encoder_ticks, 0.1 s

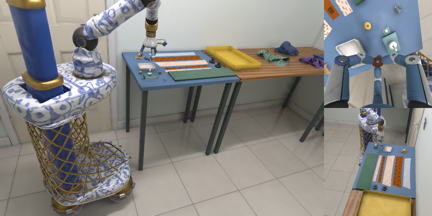R joints 58 50 70 114 -56 60 -142, 473 -50 900, 0 -1 -100, -100 -2 0, 21, tips 0 -19 132, 16 8 133, -16 9 133. Torso joints 529. Base. Camera -520 -862 1404, 69 47 -56, 61 -79 10
2708,2613,2840,3345,1408,2731,430,21,0,-19,132,16,8,133,-16,9,133,529,0,0,2048

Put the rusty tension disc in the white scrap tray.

2578,2640,2795,3253,1420,2750,523,6,0,-17,131,12,6,131,-12,6,130,529,0,0,2048
